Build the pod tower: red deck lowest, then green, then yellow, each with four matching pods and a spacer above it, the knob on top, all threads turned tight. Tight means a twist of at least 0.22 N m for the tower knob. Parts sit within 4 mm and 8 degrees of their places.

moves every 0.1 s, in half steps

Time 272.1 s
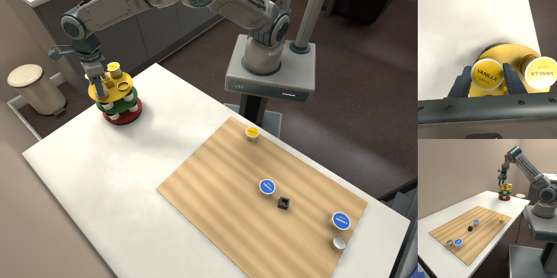C557 R398641397482598488445500584049e492557397

hold
R500498500500500500500
R500480500
R500456500
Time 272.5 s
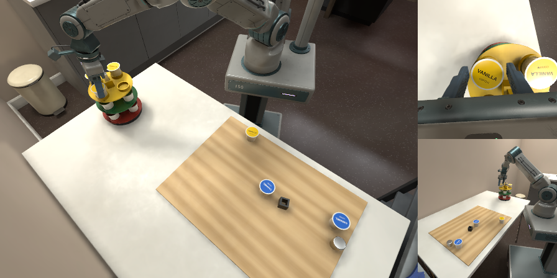C557 R398640397483598488445500584060e492557397

R503426500
R516414498500502500500
R550442487500510500500
R586486478500518500500e580456477
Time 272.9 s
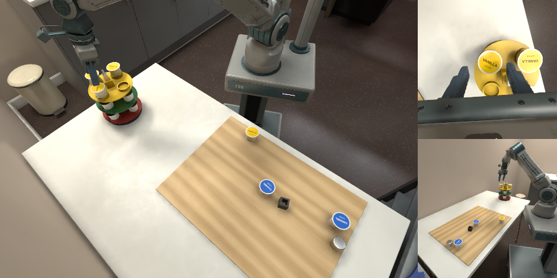C557 R400626397482598488446500584060e499550398

R607518472500522500500
R609528472500522500500
R608534473502522499500
R605536473502522499500
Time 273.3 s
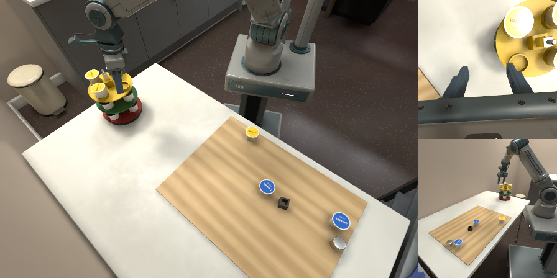C557 R424631390481598491461501592060e517542394

R607536472500520500500e582480486
R606534475500520500500
R606534475499522498500
R605534473500522497500
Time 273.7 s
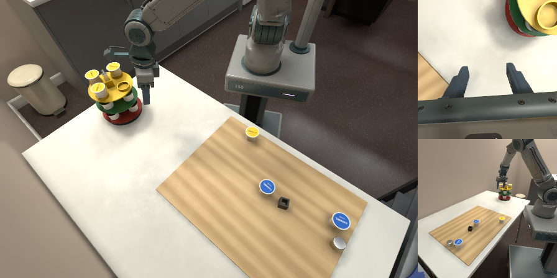C557 R446638385480598494476501597060e534538392

R605534473502522499500e580496487
R607534472502520499500e583500487
R608536473500522500500e583504490
R606536475500522500500e583508490
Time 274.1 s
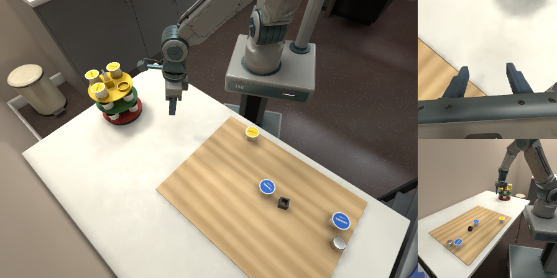C557 R464644380480598497489500599060e550537390

R605534473500522500500e584512489
R607534472500520500500e586518490
R605536473500520500500
R606536475500522500500
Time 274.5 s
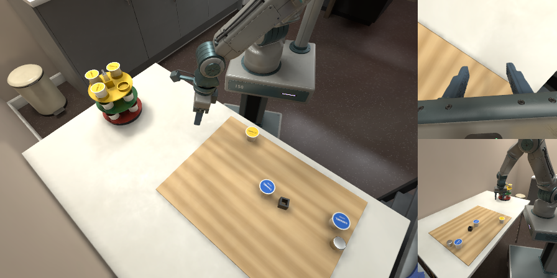C557 R489653374479598501506500600060e568540388

R607534476499522498500
R609534478500522497500
R609534485500520497500e593536510
R610536489500520500500e594538519
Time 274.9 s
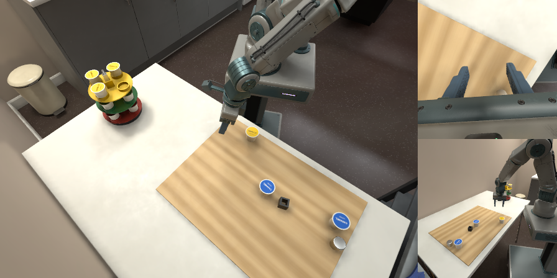C557 R510660369480598504521500598060e587547389

R608534501500520500500e589532531
R603532507500520500500
R581524511500516500500
R556518515500510500500
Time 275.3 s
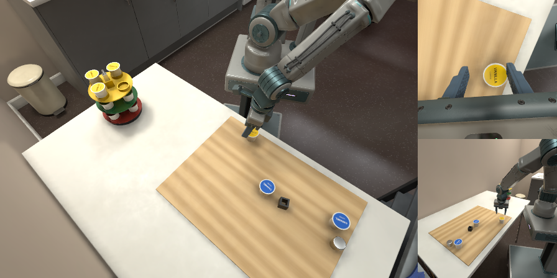C557 R531666370480598507534500594060e604553396

R528508511500506497500
hold
hold
hold
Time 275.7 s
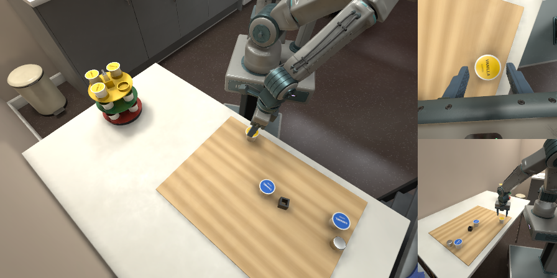C557 R534667371481598508537500593060e606553398

R500512500
R500524500
R500534500
R500538500500500500497
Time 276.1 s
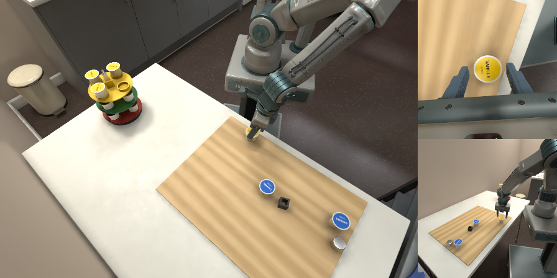C557 R534671371481598508537500593060e605554395

R498536501
R500528500500500500497
R500516500
R500506500498500501497
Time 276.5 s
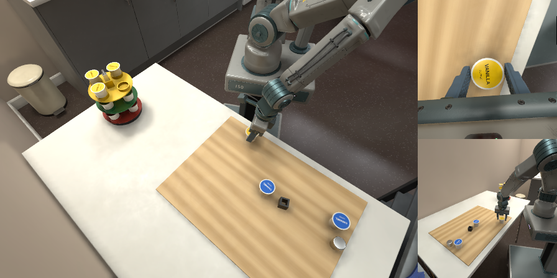C557 R534677371481598508537499593054e603557391

hold
R501498502500500500497
R500500500
R500500500500500500497
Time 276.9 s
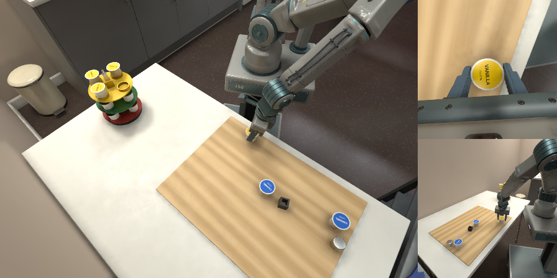C557 R534677371481598508537500593049e603557391

R498496501e504502502
R497480500e507494512
R492460499500498500500e503482523
R469438496500494500500e487468525
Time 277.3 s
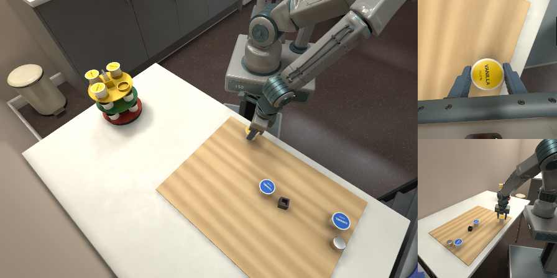C557 R534673371481598507536500593049e604555393

R442426496500490500500e470462517
R415434497500486500500e446462495
R399450499500484500500e427466477
R391462505500482500500
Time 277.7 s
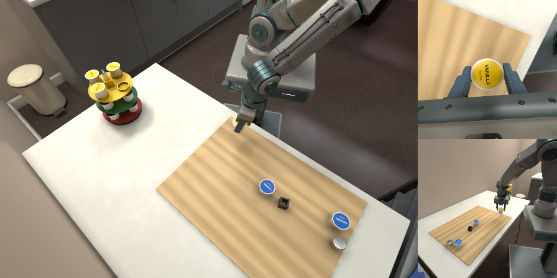C557 R519660371481598505528500596049e594548393

R391466515500482500500
R392468527500482500500
R394468533501482502500
R396466539501482502500
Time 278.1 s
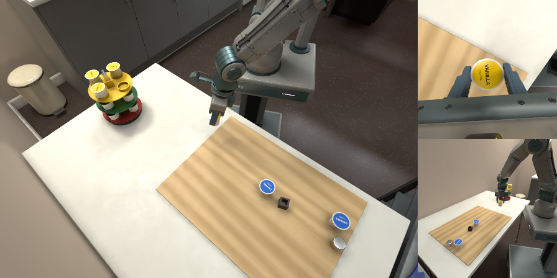C557 R497654376480598503515500599049e575540391

R399466542498480501500e417472510
R398466545498480501500e415474514
R399468546500480500500
R401466545501482502500
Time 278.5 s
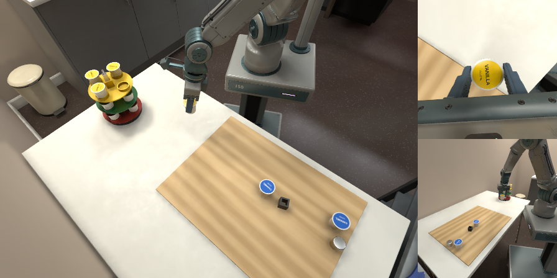C557 R476647384480598499501501600049e557535394

R401468548501482502500
R399468546500482500500
R398470545500484500500
R397472543500484500500e425508507
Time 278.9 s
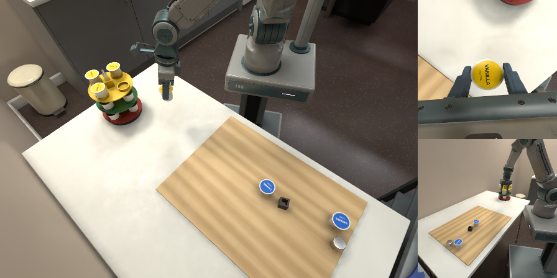C557 R456640394480598497489501599049e540533397

R397476540500486503500e423516501
R395480540498488501500e419520499
R392482537500490500500
R391486535500492500500
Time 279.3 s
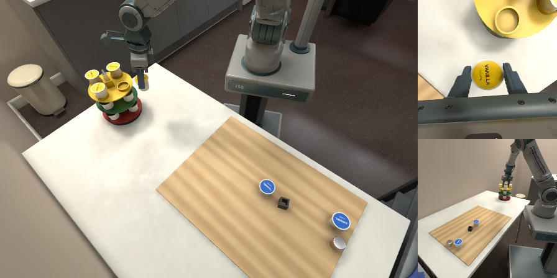C557 R435636402480598495480501598049e524537397

R396490531
R415494524
R441498515
R469500506500498503500
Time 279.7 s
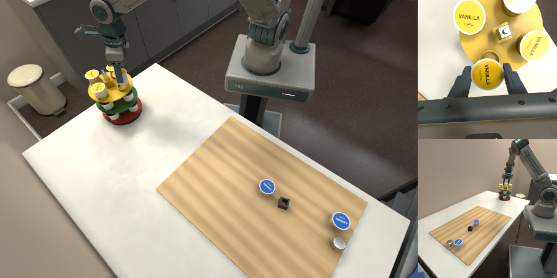C557 R417634407480598495478501598049e509543398

hold
hold
hold
hold
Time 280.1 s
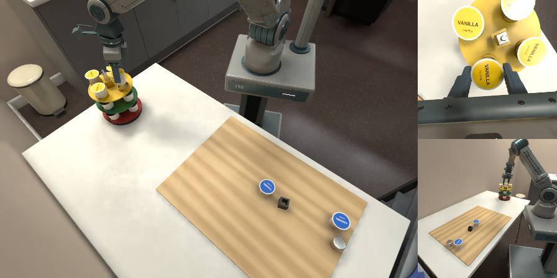C557 R416634407479598494477501597049e508544398

hold
R500514500
R500530500
R500538500
R502532499
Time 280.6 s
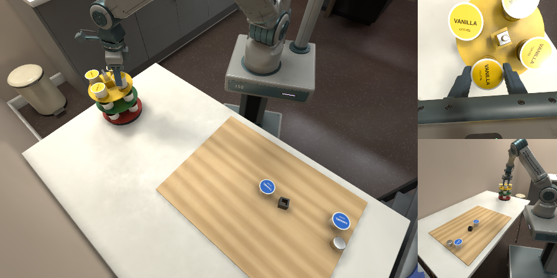C557 R416638408479598494477501597049e507545397

R502518499
R500506500e498506491
Re500504493
R500500500
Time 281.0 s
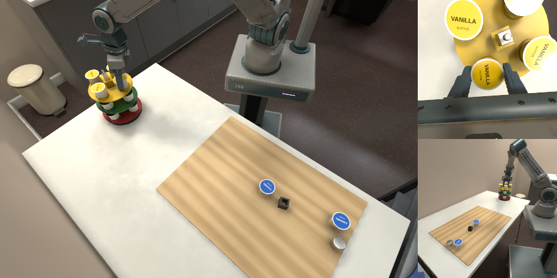C557 R416641407479598494477501597049e506546396

hold
hold
R500500500500500500511
hold
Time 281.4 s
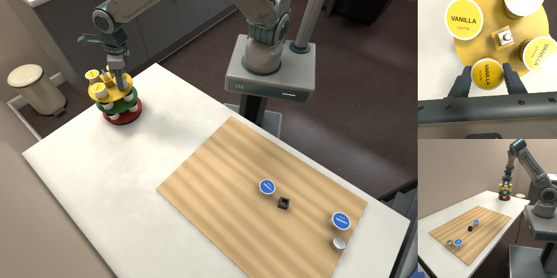C557 R416641407479598494477501597049e506546396

hold
hold
R500496500
R500478500
R504460499
